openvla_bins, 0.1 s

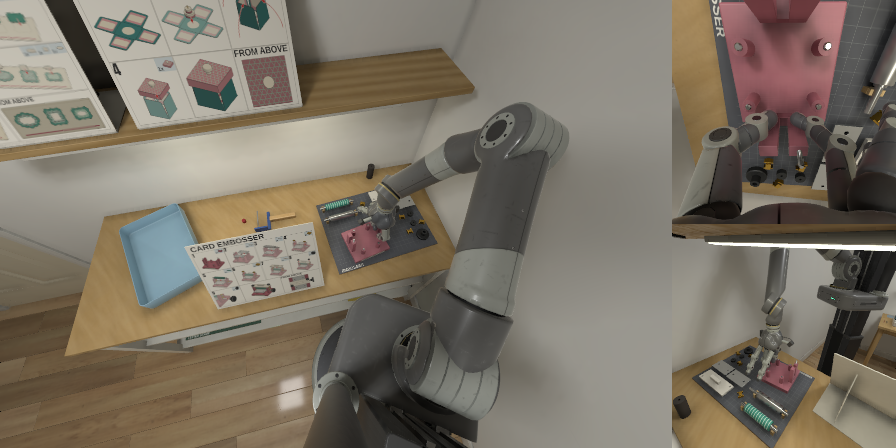R 175 29 1017, 0 49 87, -35 -82 46, 16, tips 0 -21 176, 30 124 157, 0 19 178, -30 125 157. Base. Head 20 61. Camera 977, 0 -49 -87

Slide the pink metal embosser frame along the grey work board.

125 129 126 128 128 128 27 128 128 127 128 128 128 128 128 128 128 128 128 128 128 128 128 128
